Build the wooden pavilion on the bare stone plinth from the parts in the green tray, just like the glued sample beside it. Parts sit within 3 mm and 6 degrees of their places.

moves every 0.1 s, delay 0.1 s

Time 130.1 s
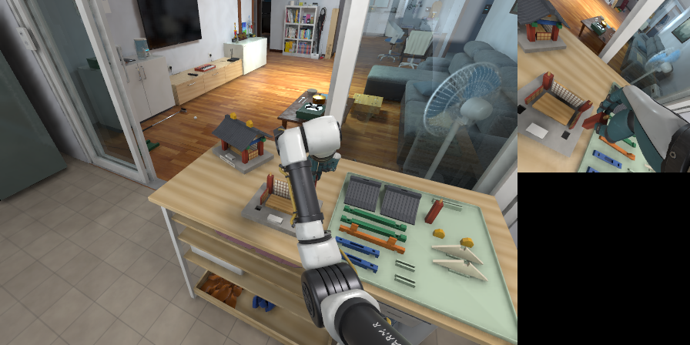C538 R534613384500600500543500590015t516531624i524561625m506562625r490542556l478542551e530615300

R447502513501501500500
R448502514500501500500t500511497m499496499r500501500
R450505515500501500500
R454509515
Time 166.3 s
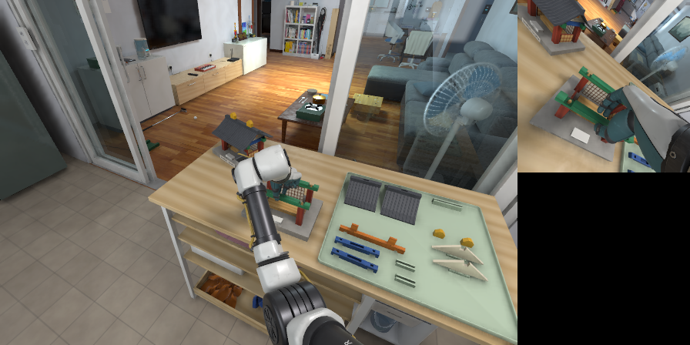C538 R513630387500600504546497589022t515527624i524565625m507565625r489543556l478542551e512617292

R527480478500501500500r500500505l501498506
R537494471499501500500i500501500m500501500r500499505
R541501467l500500504
R541501467499500500500t500499500l500500502
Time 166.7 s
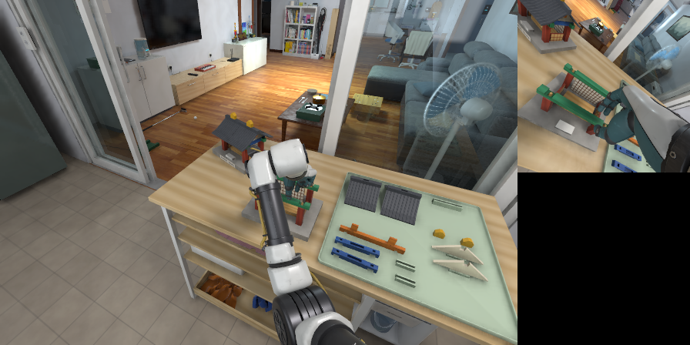C538 R524623379500600504546497589026t515526624i524567625m507567625r490541563l478539557e518621291

R541501467r500500502
R541501466498501499500l501500501
R540502467
R539503468499501500500i500501500m500501500
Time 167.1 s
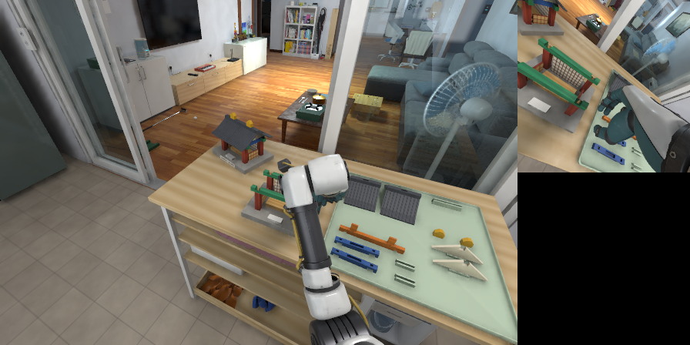C538 R542624365500600502547498588027t515526624i524568625m507568625r490540566l478539559e536630284

R536509470
R532514474499501500500
R526520479
R519524483499500500500
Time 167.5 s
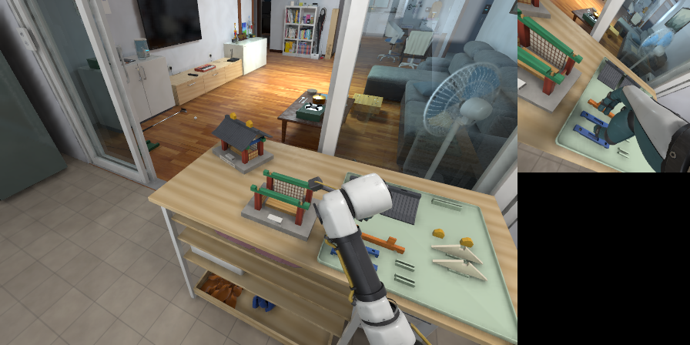C538 R557629353500600501548499588028t515526624i524569625m507569625r490540566l479539560e562632272

R513527487
R509528491t500499500
R505527495
R503526497
